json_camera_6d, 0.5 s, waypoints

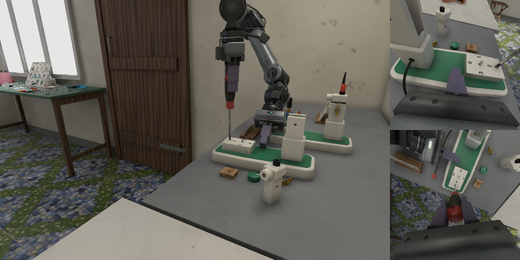R 109 -130 681, 2 95 32, 7 32 -95, 32. L 218 41 723, -38 77 -51, -88 -13 46, 0. Base. Camera 1127, -2 -95 -32
{"right": {"position": [0.109, -0.130, 0.681], "rotation": [0.998, -0.045, 0.054, 0.066, 0.317, -0.946], "gripper": 0.032}, "left": {"position": [0.218, 0.041, 0.723], "rotation": [-0.287, -0.624, -0.727, -0.881, -0.125, 0.456], "gripper": 0.000}, "base": [0.000, 0.000, 0.000]}

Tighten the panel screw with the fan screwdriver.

{"right": {"position": [0.108, -0.128, 0.680], "rotation": [0.589, 0.248, -0.769, -0.808, 0.205, -0.552], "gripper": 0.023}, "left": {"position": [0.216, 0.044, 0.726], "rotation": [-0.288, -0.617, -0.733, -0.881, -0.128, 0.455], "gripper": 0.000}, "base": [0.000, 0.000, 0.000]}
